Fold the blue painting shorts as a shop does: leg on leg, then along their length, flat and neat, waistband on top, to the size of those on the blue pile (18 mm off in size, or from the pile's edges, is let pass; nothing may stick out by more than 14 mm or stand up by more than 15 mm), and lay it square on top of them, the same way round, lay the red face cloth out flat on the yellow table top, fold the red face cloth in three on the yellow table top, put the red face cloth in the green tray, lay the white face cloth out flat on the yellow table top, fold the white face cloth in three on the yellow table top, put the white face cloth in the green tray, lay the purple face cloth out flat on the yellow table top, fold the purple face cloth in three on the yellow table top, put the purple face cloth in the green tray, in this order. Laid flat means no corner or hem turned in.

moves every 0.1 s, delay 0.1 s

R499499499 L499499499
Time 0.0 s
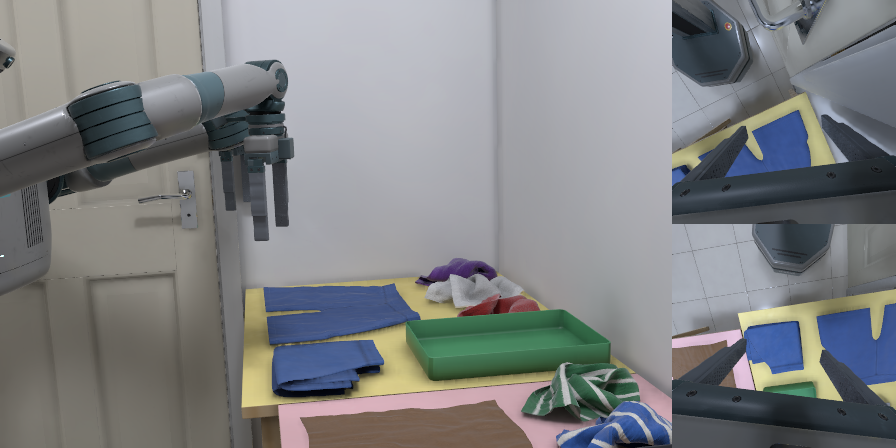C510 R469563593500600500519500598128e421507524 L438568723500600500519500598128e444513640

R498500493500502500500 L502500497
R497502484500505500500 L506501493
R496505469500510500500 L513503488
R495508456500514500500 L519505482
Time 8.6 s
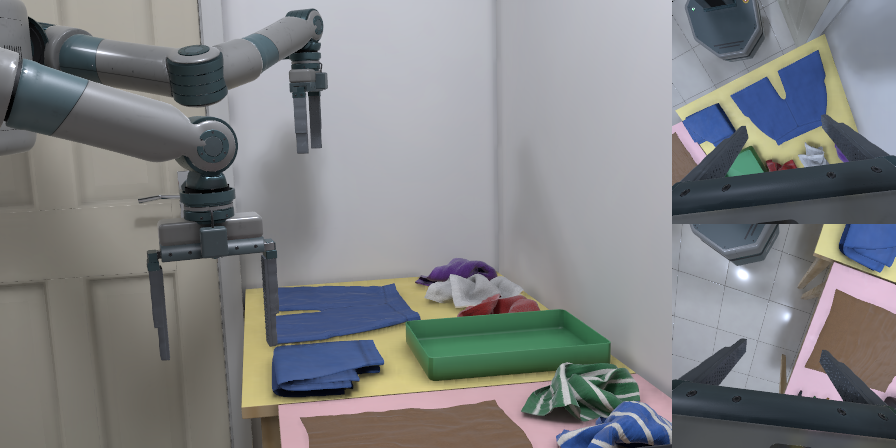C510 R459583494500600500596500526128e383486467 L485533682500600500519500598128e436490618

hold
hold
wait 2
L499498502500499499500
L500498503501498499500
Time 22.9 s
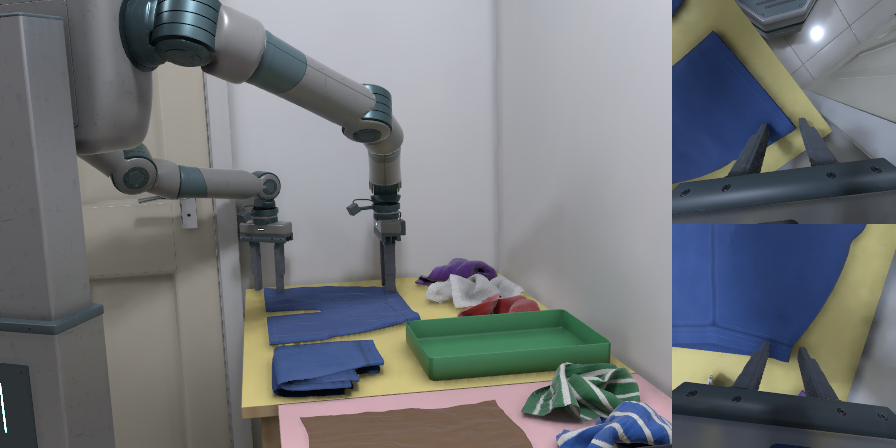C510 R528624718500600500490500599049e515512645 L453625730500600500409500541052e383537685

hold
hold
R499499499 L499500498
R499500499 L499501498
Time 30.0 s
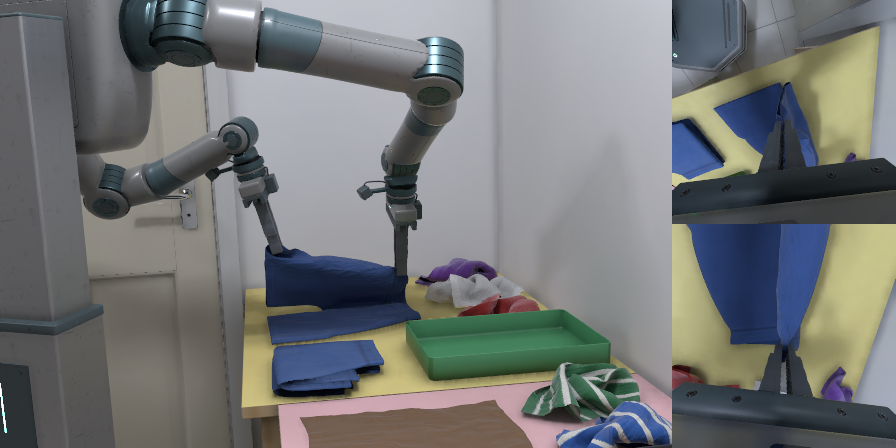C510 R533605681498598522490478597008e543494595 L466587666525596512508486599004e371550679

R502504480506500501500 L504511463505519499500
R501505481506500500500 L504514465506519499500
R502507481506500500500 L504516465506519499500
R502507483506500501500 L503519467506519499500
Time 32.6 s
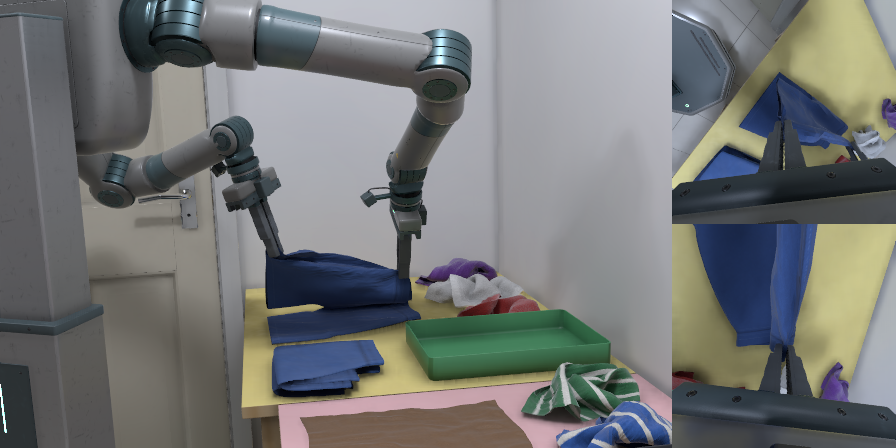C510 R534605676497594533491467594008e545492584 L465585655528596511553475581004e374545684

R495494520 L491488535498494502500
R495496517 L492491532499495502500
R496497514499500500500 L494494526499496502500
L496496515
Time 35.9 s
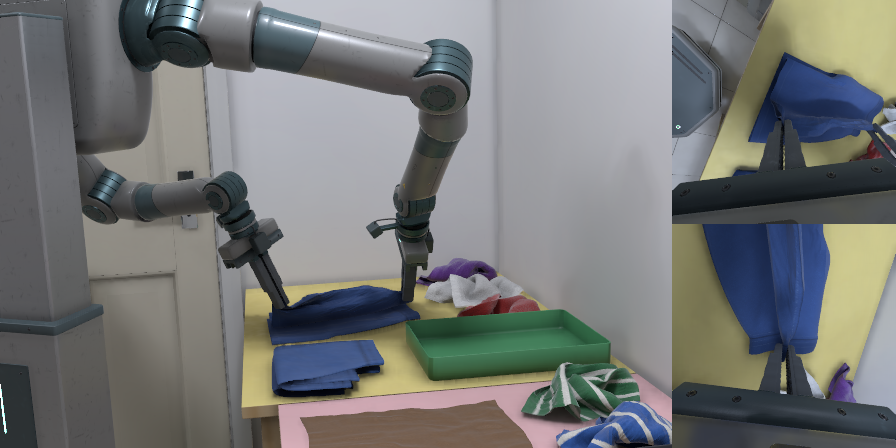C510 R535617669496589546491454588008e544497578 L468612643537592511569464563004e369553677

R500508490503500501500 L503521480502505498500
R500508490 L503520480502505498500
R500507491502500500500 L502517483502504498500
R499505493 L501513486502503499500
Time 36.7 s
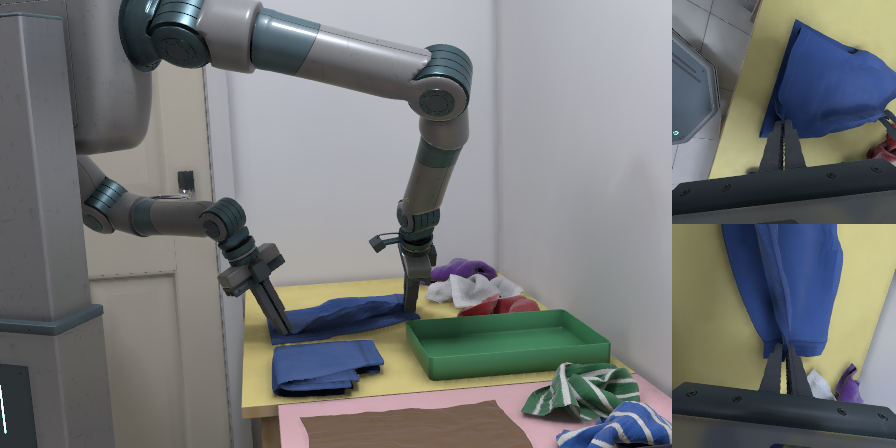C510 R536621665495587550492450586008e543499575 L470622633540591512572460556004e370557670

R498498499
hold
L499500500
hold
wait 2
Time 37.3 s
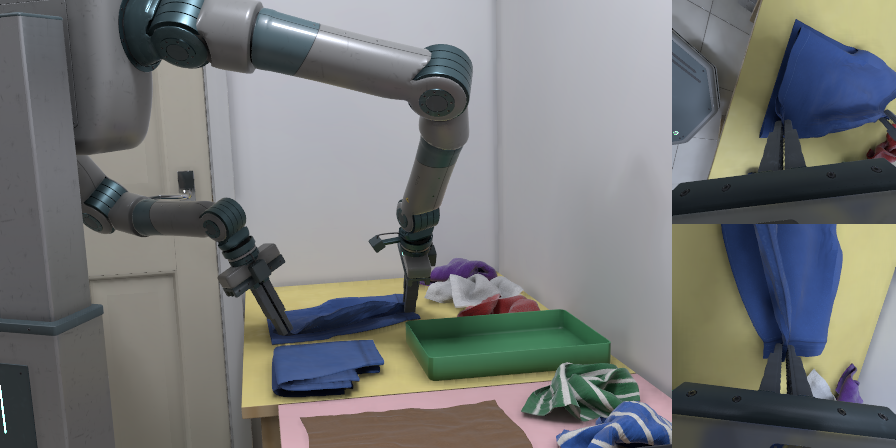C510 R536621665495587550492450586008e543499575 L470622633540591512572460556004e370557670

R499497499500500499510 L498498499500501499511
R499496499501499499522 L498496498500501499526
R499495498 L497495498
R499495496500500500506 L497494497500501500506
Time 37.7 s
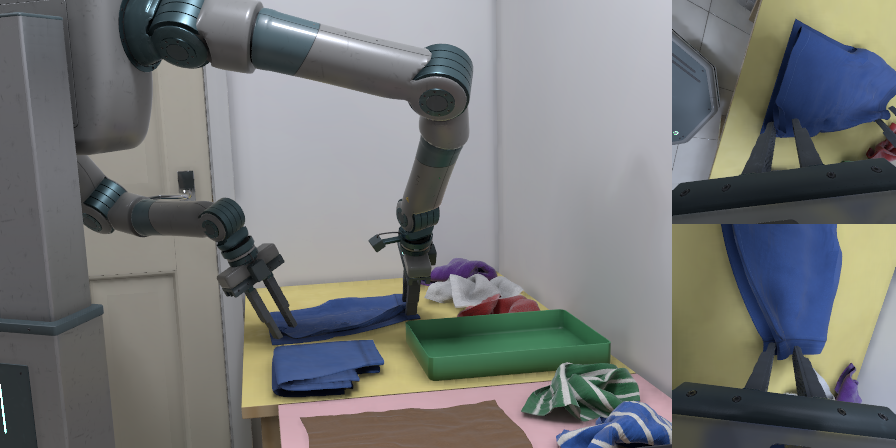C510 R536621665495587550491450586030e543499574 L470621633541590511573460556030e370557670

R499495495 L496495498
R499494495500500500503 L496495498500500500504
R498494494 L495495497
R498493491500500500505 L495494495500500500505
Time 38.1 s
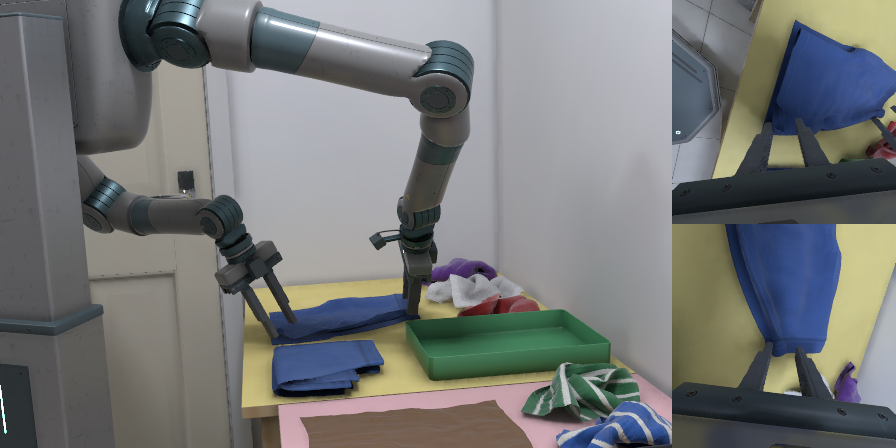C510 R536619663495587550491450586039e543498573 L469620633541591511573460556039e369557671

R499492487500500500500 L493493492
R501490483500500500506 L491492491500500500506
R501486480 L489488489
R500482479500500500513 L489484490500500500513
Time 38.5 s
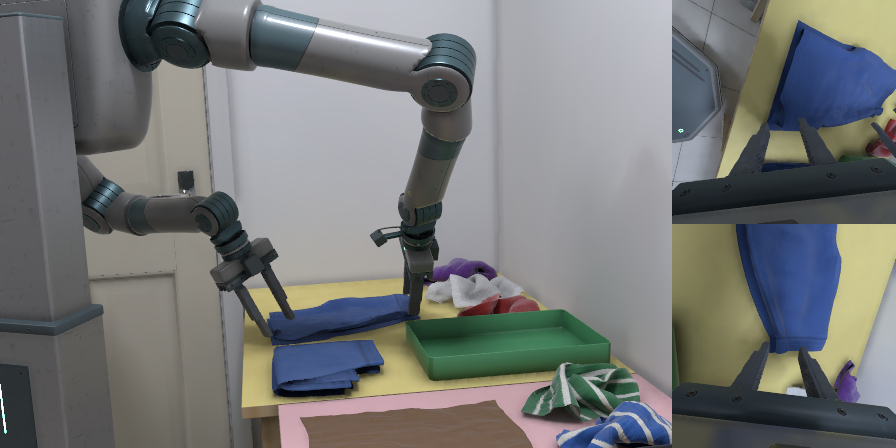C510 R536617659495587550491450586050e543495570 L467618630541591511573460556050e369557671

R500478484496500499500 L490479495499498500500
R499474490492500499517 L493474502498496501516
R498470496489500499500 L494469507497494501500
R498467498487500499518 L494465511496493501518e505491511
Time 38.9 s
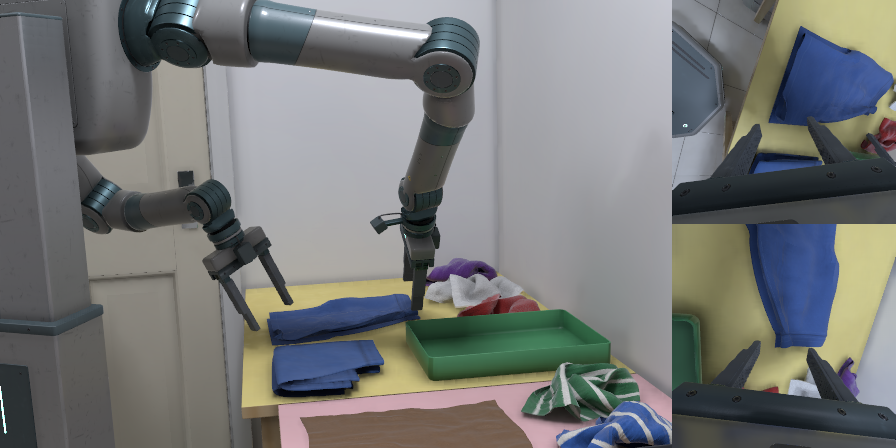C510 R537610654496589545491454589080e544489564 L464611629540591511572461558079e368557671

R498464498485500498500 L493462512496493501500
R498462497484499498511 L493461512496492502512
R498465497486499498500 L494464510497493502500
R498470497488500499500 L495469508497494501500
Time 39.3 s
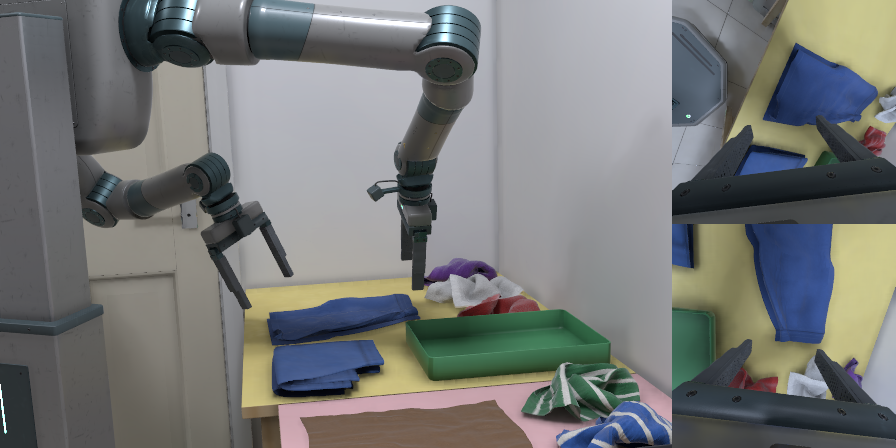C510 R537598654498596530490470595109e545485564 L462598633538592510567465566110e369554675

R498480498492500499500 L496480505498496501500
L497490503
R499496499 L498496501500499500500
hold
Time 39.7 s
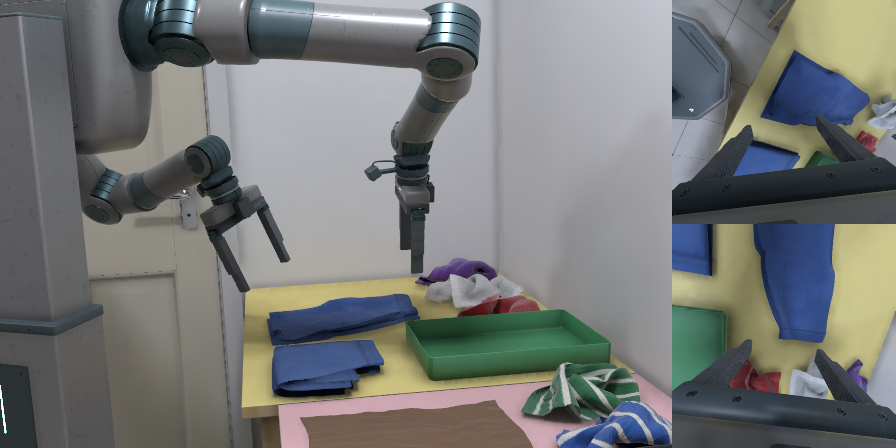C510 R537592653498598521490479597109e545483566 L461592635536593509564468570110e370553676

L499499499
hold
hold
R498501503499500500500e501500509 L501501500501502500491
R498503508498500500496 L504504500501503501474
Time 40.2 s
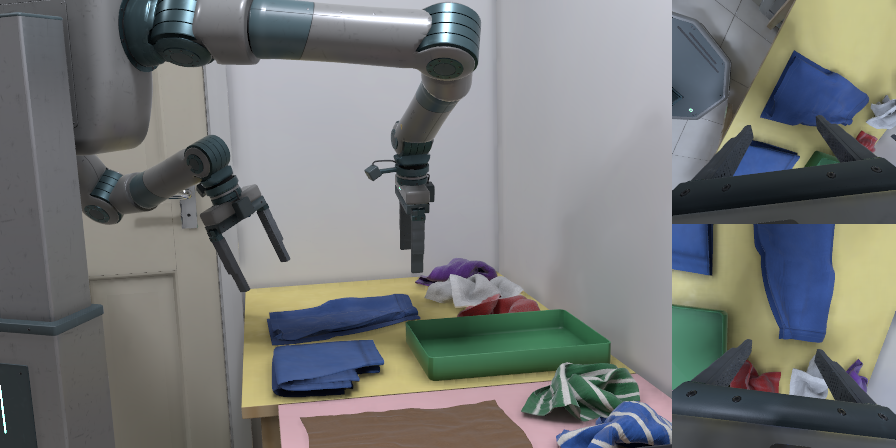C510 R537592653498598521490479597109e545483566 L461592635537593510564468570110e370553676

R497505514497500500500 L508508501502505502500
R496508518496499499496 L510511501502507502482
R496510519495499499500 L511513501502509502500
R496510520494499499497 L511514500502509502483
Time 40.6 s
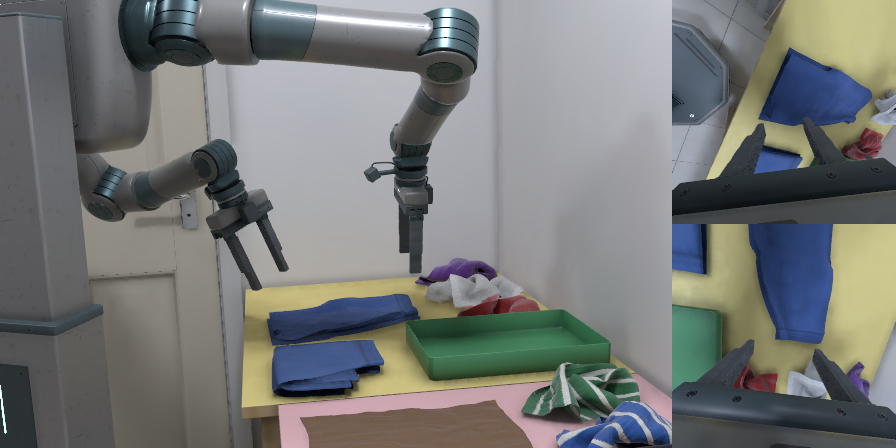C510 R536594658498599517489483598102e545485572 L464595636535593509569467565065e372551677

R496510518494499499500 L511514500502509503500
R496511517494499499496 L510515500503509503482
R496512516495499499500 L509516500503509503500
R497513514495499499497 L508516500502509502482
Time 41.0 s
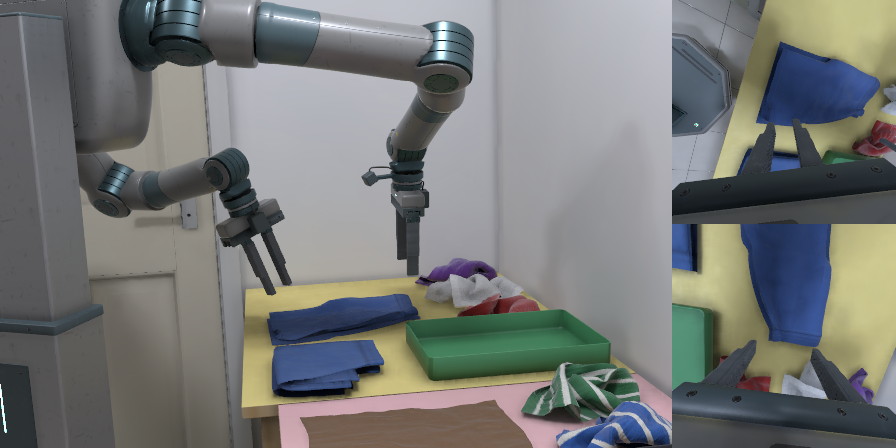C510 R536598664499600510488490599095e545489582 L468600636533594508577468556030e375549677

R497513513495500499500 L507517500502509502500
R497513512494500499500 L506517500502509502488
R496513511495500499500 L505518500502508502500
R497514510496499499496 L505518500502507502500
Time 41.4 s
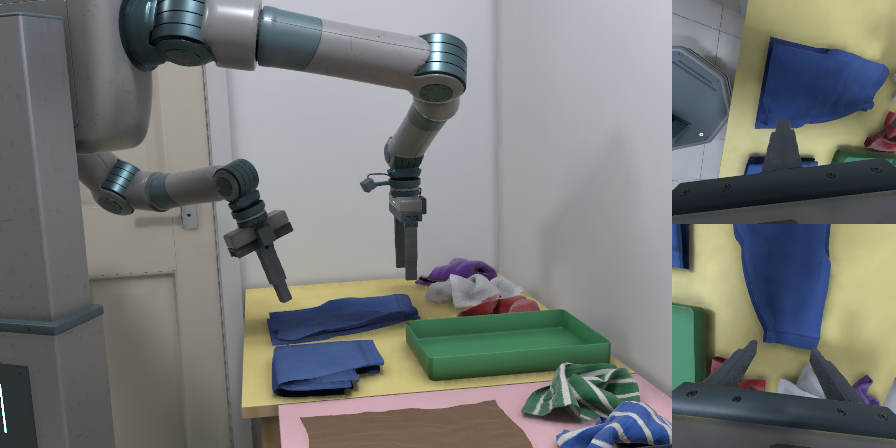C510 R535603669499600503488496599092e544493592 L471606636531595508583469547000e378548676

R498515509497499499500 L504520500
R498516509 L504521499
R498516509 L503523499
R498517508 L503523498
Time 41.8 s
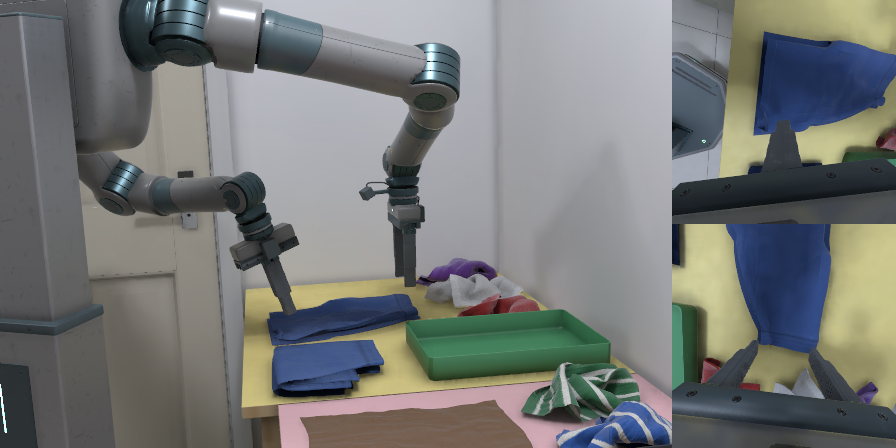C510 R535609672500600500487500599088e542496599 L473614636530595507586470542000e379548675

R499518506 L502521497
R499519504 L500517496
R499519501e495509511 L493512494
R498520500501500500506 L486508491
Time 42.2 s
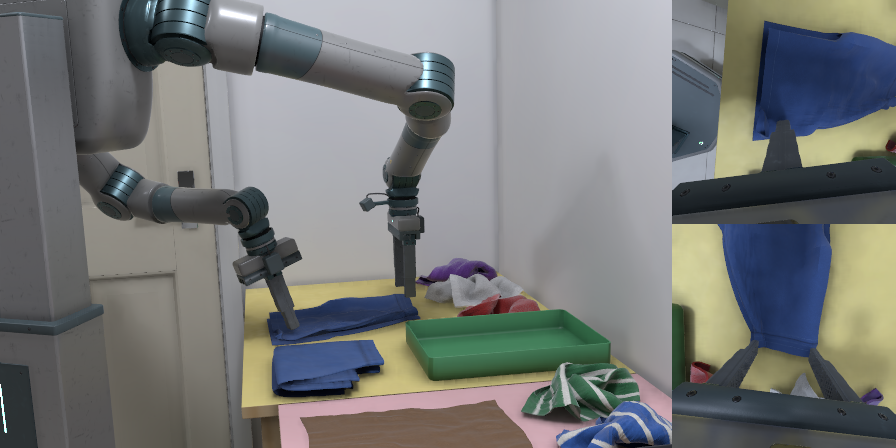C510 R535615675500600500487500599088e540500603 L474621635530595507586470542000e379550672

R499518498 L481504489
R499516496500500500504 L480502488
R499511495 L483500489
R499507496 L487500492
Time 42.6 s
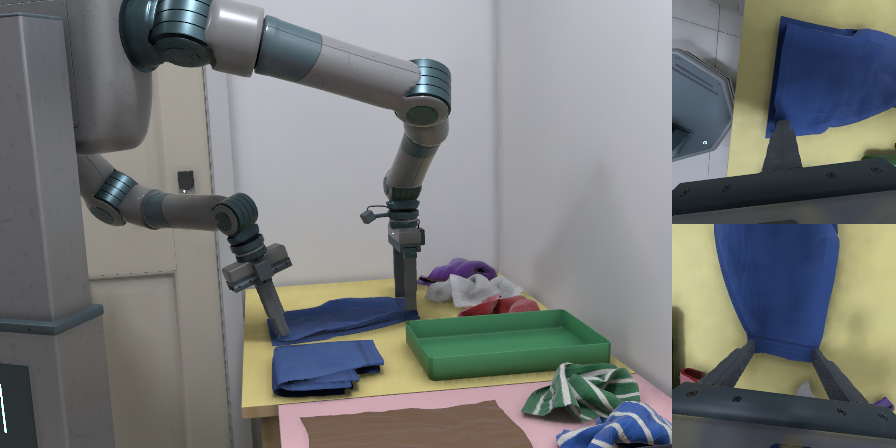C510 R535622674499600500487500599098e539503605 L468623632530595507586470542000e376553671

R500503497 L491500495
hold
hold
hold
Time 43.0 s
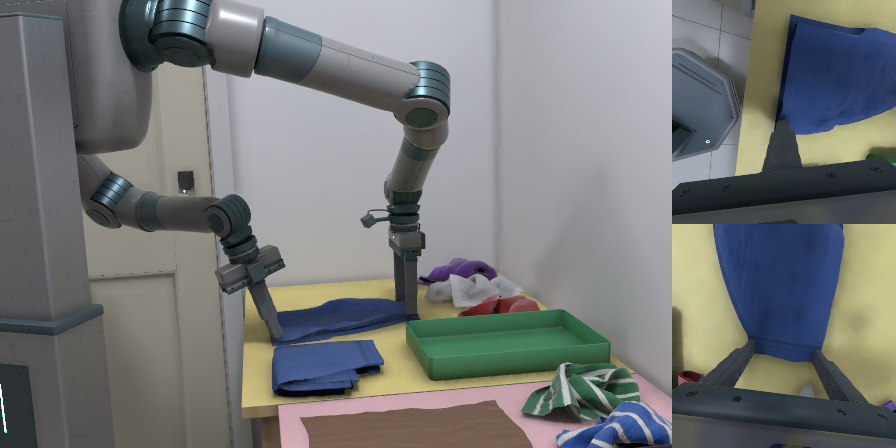C510 R535623673499600500487500599098e539504606 L465623630530595507585470542000e374554671

hold
R499500499 L499500500
R499501499 L500501500
R499502499 L500503500
R499503499 L501504500
R499503499 L501504500
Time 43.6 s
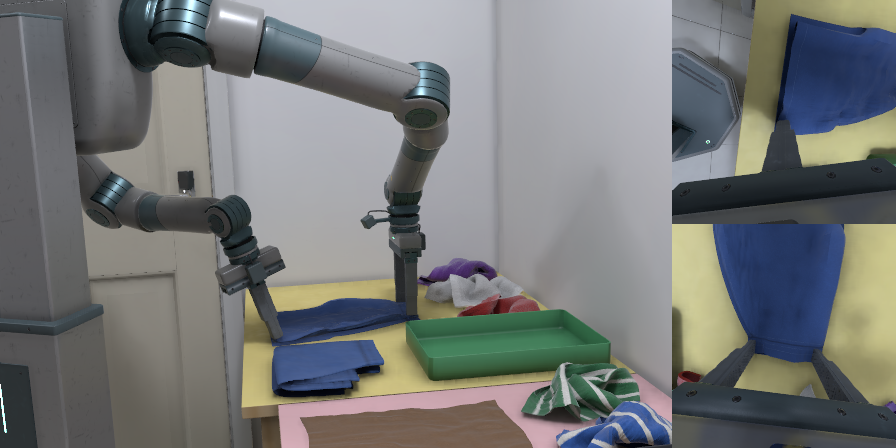C510 R535624673499600500487500599098e539504606 L466623631530595507586470542000e374554671

R499503500 L501504500
R499503500 L500503500
L500504500
hold
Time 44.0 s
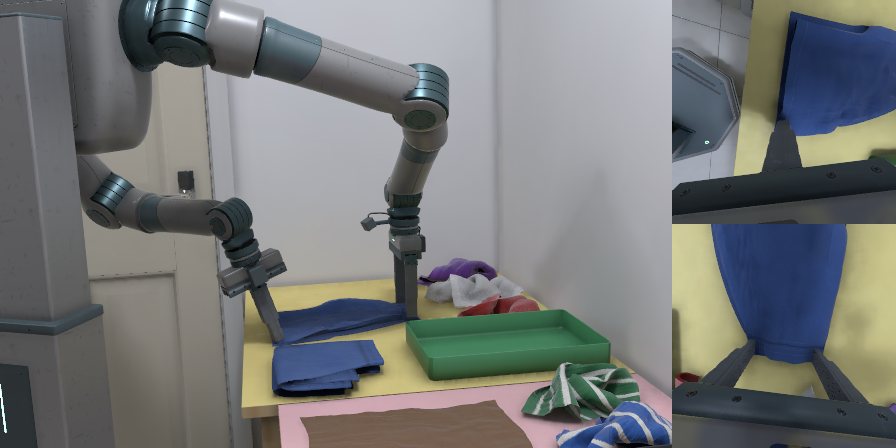C510 R535625673499600500487500599098e538505606 L466625631530595507586470542000e374555670

R499502500
R499503500
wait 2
R499503499
hold
